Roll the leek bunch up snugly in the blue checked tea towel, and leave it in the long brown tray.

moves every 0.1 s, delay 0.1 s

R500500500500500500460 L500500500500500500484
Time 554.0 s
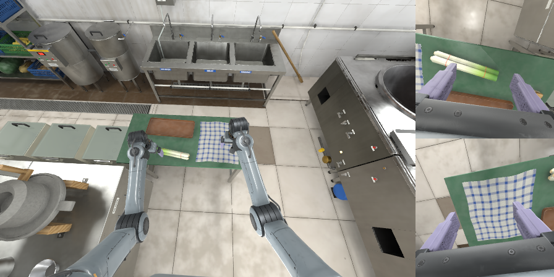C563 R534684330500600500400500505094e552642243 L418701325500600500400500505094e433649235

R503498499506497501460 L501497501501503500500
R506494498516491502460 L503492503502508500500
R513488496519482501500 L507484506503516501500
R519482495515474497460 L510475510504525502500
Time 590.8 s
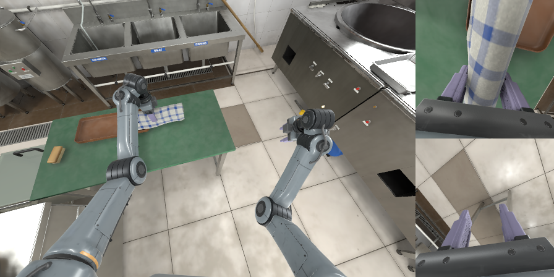C563 R591648329502597526493526404050e558641246 L421657364500600500476500597055e430616278

L441498501500501500500
L441499501501501500500
L442499501501502500500
L443499501
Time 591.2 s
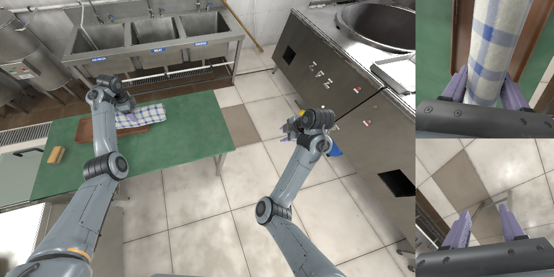C563 R591648329502597526493526404050e558641246 L392657364501600500478500598055e416609279

L447499501500501501500
L452501501
L459502502
L465502501501500501500
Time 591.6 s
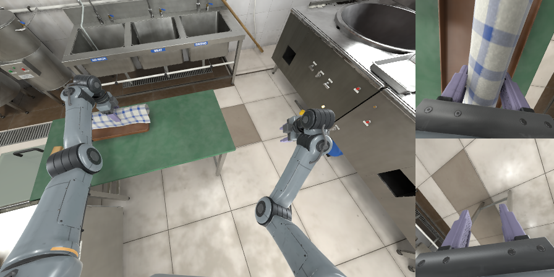C563 R591648329502597526493526404050e558641246 L372658364500600500479500598055e403595281

L474501501503500502500
L484501501503500502500
L493501500
hold
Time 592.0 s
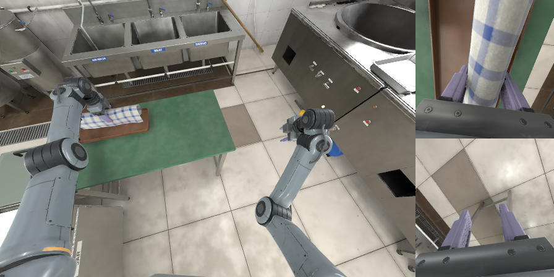C563 R591648329502597526493526404050e558641246 L366659364498600503479497598055e400591281

hold
L500498501
hold
hold
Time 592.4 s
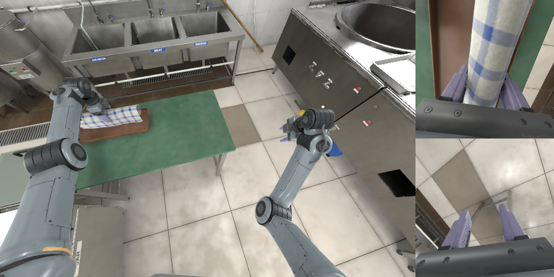C563 R591648329502597526493526404050e558641246 L366659364498600503479497598055e400591281

hold
hold
hold
hold
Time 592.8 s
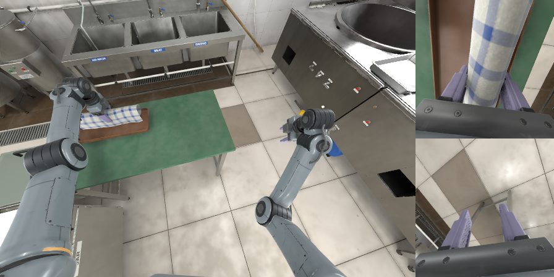C563 R591648329502597526493526404050e558641246 L366659364498600503479497598055e400591281

hold
hold
hold
hold
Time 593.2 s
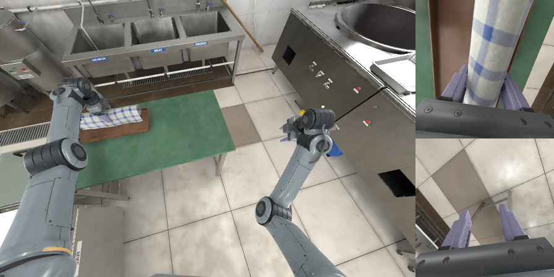C563 R591648329502597526493526404050e558641246 L366659364498600503479497598055e400591281

hold
hold
hold
L499504500
